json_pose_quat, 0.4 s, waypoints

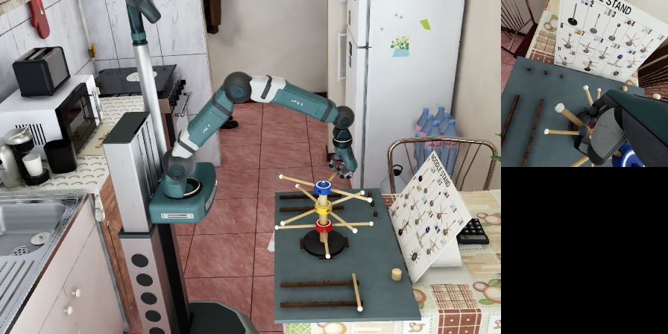R 592 99 250, -52 29 -80, 70 -39 -60, 0, tips 17 37 105, 19 54 108, 7 45 63. Base. Camera 531 -1475 1192, -13 86 -50, 99 11 -8
{"arm": {"position": [0.592, 0.099, 0.250], "rotation": [0.272, -0.817, -0.482, 0.160], "gripper": 0.000, "thumb": [0.017, 0.037, 0.105], "index": [0.019, 0.054, 0.108], "middle": [0.007, 0.045, 0.063]}, "base": [0.000, 0.000, 0.000]}

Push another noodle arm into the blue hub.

{"arm": {"position": [0.594, 0.097, 0.254], "rotation": [0.273, -0.818, -0.480, 0.159], "thumb": [0.018, 0.039, 0.104], "index": [0.020, 0.052, 0.106]}, "base": [0.000, 0.000, -0.001]}
